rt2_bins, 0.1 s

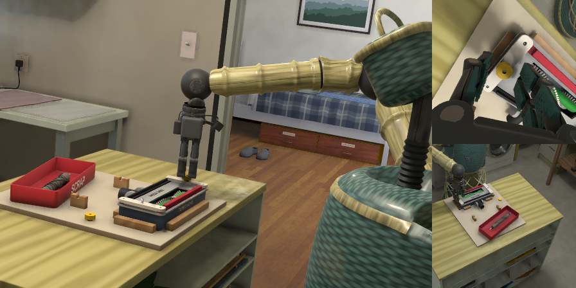R 774 -111 105, 0 1 -100, -74 67 1, 46. Camera -547 1063 575, 70 -68 -22, -67 -73 11

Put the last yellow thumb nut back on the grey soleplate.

0 128 133 137 128 128 140 150
